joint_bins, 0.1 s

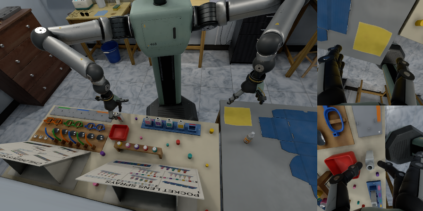R joints 118 59 -130 128 -70 2 -9, 405 -298 834, 0 0 -100, -96 27 0, 36, tips 0 -28 145, 23 101 131, 0 26 147, -23 100 131. L joints 137 68 -141 121 -77 11 -131, 419 392 890, -1 0 -100, 4 -100 0, 126, tips 0 76 145, 23 -74 147, 0 -74 147, -23 -74 147. Torso joints 649. Base. Camera 916 24 1557, -60 -9 -79, 1 99 -12

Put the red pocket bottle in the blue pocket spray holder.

128 128 128 128 128 128 128 73 128 128 128 128 128 128 128 128 128 128 128 128 128 128 128 128 128 128 128 255 128 128 128 128 128 128 128 128 128 128 128 128 128 128 128 128
